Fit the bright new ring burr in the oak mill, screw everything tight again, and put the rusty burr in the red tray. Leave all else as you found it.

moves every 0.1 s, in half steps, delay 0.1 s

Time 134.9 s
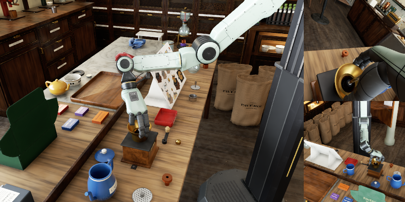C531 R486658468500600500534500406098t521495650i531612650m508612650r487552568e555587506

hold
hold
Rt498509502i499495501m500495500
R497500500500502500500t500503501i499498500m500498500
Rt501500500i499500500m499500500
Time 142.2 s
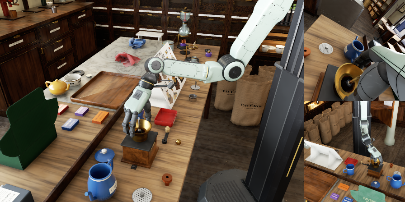C531 R486658468499600501455500411098t520496649i531614650m508613650r487552568e582607509

R499498502500426497500
R499498502498424499500
R499498502498426499500t497512501
R499498502500434497500
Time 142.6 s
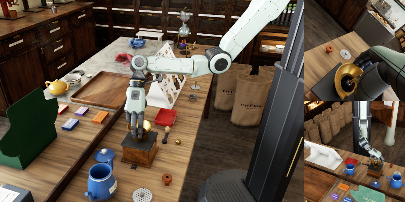C531 R486658468499600500503500400098t521497649i531614650m509613650r487552568e566597508

R499498502501440496500
R500498500500452497500
R500498500501474498500
hold
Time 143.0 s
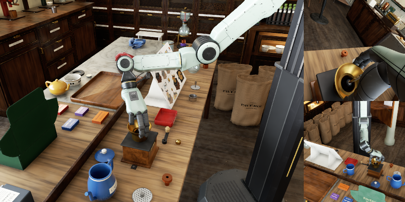C531 R486658468499600500536500407098t521497649i531615650m509614650r487552568e555586506

hold
Rt497508501i499494501m500495500
R499498502501502498500t499503500i500498500m500498500
Rt501500500i500501500m500501500
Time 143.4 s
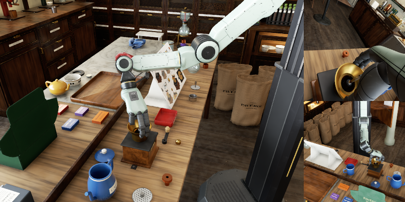C531 R486658468499600500536500407099t520497649i531615650m509614650r487552568e555586506

R500498500501506498500t500499500
R500498500500524497500
R502500501500546497500t500499500i499500500m500501500
R504500501500556500500t500497500i500502500m500503500
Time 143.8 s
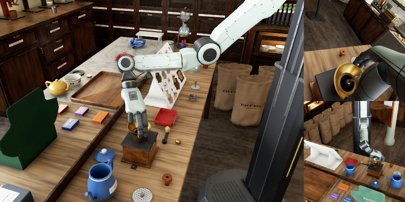C531 R486657468500600500512500401102t520495649i531617650m509616650r487552568e560591507

R504500501500564500500t501496500i500504500m500504500
R503500500500572500500t500497500
R500502500500574500500i500502500m500503500r500498505
R500502500500574500500t499500500r500497508
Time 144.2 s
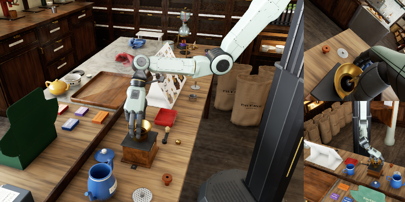C531 R486657468500600500459500409110t521491649i531621650m509620650r487550570e576604509

R501502498500572500500r500497508
R501500498500568500500i499500500m499501500r500499506
R501500498502564501500r500500504
R501502498502562501500r500500503
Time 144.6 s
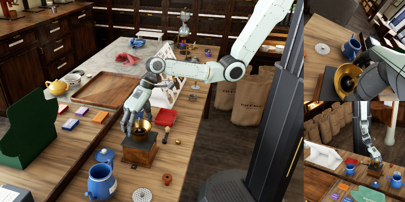C531 R486657468501600500423500436111t520491649i531621650m508621650r487549577e589610508

R500502500502560501500r500500502
R500502500502560501500
R501502498502560501500
R501502498500560500500
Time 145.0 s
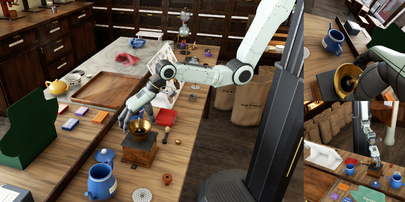C531 R486657468500600500403500477111t520491649i530621650m508621650r487549579e596612505

R501502498500560500500
R498502499503560500500
R498500499503562500500
R501500498501564498500
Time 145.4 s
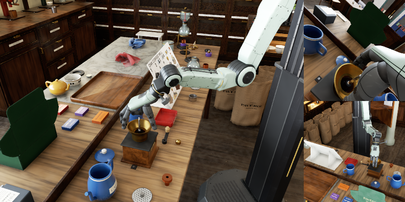C531 R486657468500600500403500523111t520491649i530621650m508621650r487549579e595611500

R501502498501566498500
R500502500501570498500
R498500499501576498500
R500500497501578498500
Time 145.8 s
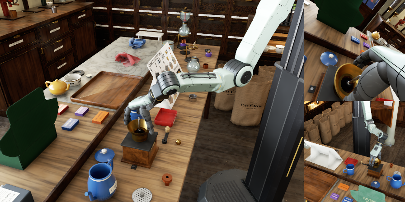C531 R486657468499600499434500575111t520491649i530621650m508621650r487549579e586606492

R501500498501578498500
R500500500501576498500
R500498500502570497500
R500498500502562497500
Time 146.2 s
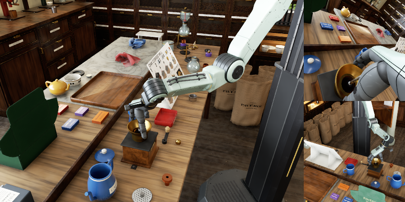C531 R486657468499600500477500597111t520491649i530621650m508621650r487549579e572595482

R500500500500554497500
R502498501498534499500
hold
R502500501
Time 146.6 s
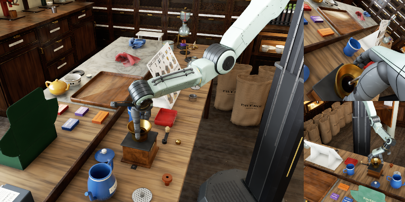C531 R486657468499600500504500600111t520491649i530621650m508621650r487549579e564586479

hold
Rt500501500i500498500m500499500
Rt500504500i500494500m500496500
Rt500504500
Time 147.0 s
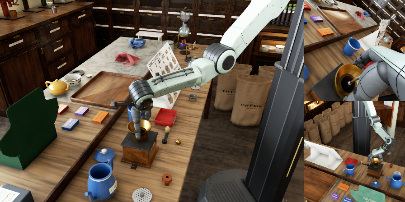C531 R486657468500600500503500600107t520493649i530618650m508620650r487549579e564586479

Rt500504500i500495500m500496500
Rt500499500i500498500m500496500
Ri500499500m500496500
R501500498500498500500m500496500
Rm501495500
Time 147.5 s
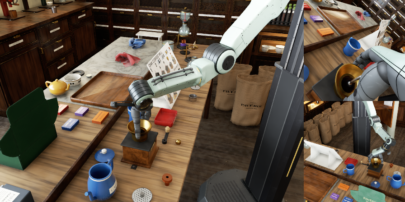C531 R486657468500600500503500600102t520493649i530615650m508614650r487549579e564586479

Rt500504501i500496501m500499500
Rt500509502i500494501m500497500r500500497
R500498500500498500500t500514502i500492501m500494500r500500496
hold
R500500500500496500500t499511501r500500497
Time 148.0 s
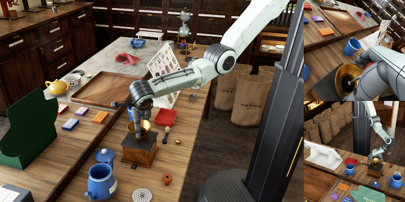C531 R486657468500600500501500600098t520496650i531614650m508614650r487549576e564587479

R500500500500476500500r500500497
R500498500500454500500r500500497
R500498500502440501500i499493501r500501497
R500498500502430501500t500511502r500501497
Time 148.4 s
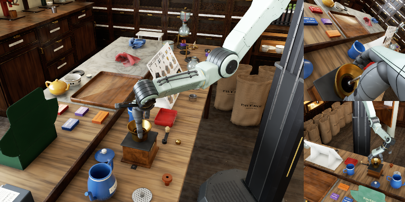C531 R486657468500600500478500598098t520496649i531614650m508613650r487549573e573596483

R501498498500424500500
R500498500499422502500r500501497
R502500501499422502500
R502500501499424502500
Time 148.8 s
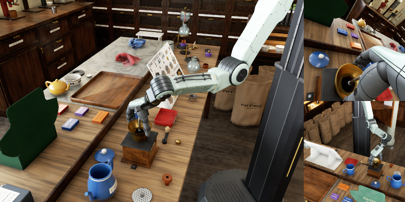C531 R486657468500600500423500564098t520496649i531614650m508613650r487550569e587607493

R500500500500428500500r500501498
R500500500500432500500
R500500500499436502500
R502498501499438502500
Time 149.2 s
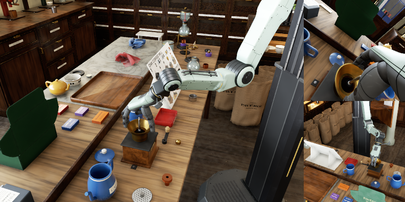C531 R486657468500600501401500517098t520496650i531614650m508613650r487551567e595612501

R502498501497440500500
R499500502497440500500
R499500502499440502500
R499500502500440500500
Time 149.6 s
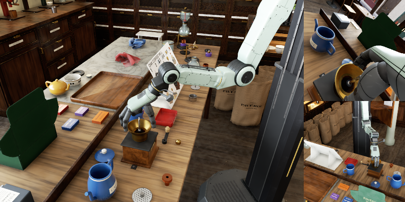C531 R486657468500600501403500477098t521496650i531614650m508613650r487551567e596612505

R499500502498440499500
R499500502498440499500
R499500502498438499500
R499500502498436499500
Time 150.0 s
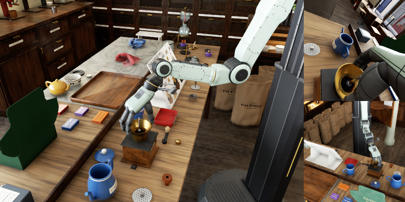C531 R486657468500600501423500436098t521496650i531614650m508613650r487551567e589610508

R499500502498434499500
R499500502498430499500
R499500502500428497500
R499500502500424497500
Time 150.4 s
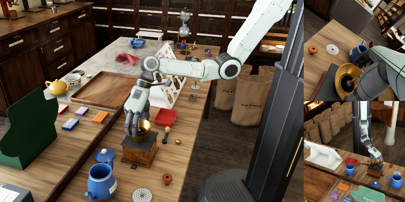C531 R486657468499600501465500406098t521496650i531614650m508613650r487551567e576603509

R499500502500424497500t497511501
R499498502500430497500
R499498502500436497500
R499498502500450497500
